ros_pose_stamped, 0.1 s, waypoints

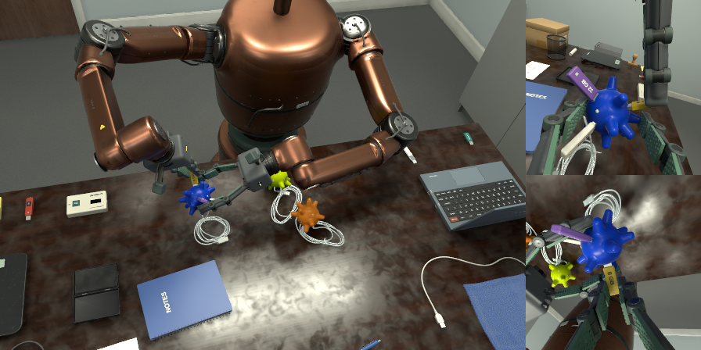R 542 -351 203, -34 34 -88, -15 -94 -30, 16. L 581 -330 153, 4 -93 -36, -100 -5 0, 81. Camera 1291 -393 1121, -60 19 -78, 24 97 5
right_pose: {position: {x: 0.5415, y: -0.3513, z: 0.2034}, orientation: {x: -0.968, y: 0.045, z: 0.181, w: 0.165}}
right_gripper: {position: 0.0157}
left_pose: {position: {x: 0.5810, y: -0.3299, z: 0.1527}, orientation: {x: 0.597, y: -0.570, z: 0.408, w: 0.389}}
left_gripper: {position: 0.0808}

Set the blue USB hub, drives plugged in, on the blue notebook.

right_pose: {position: {x: 0.5443, y: -0.3512, z: 0.2014}, orientation: {x: -0.968, y: 0.045, z: 0.181, w: 0.165}}
right_gripper: {position: 0.0002}
left_pose: {position: {x: 0.5811, y: -0.3298, z: 0.1529}, orientation: {x: 0.599, y: -0.571, z: 0.405, w: 0.389}}
left_gripper: {position: 0.0716}
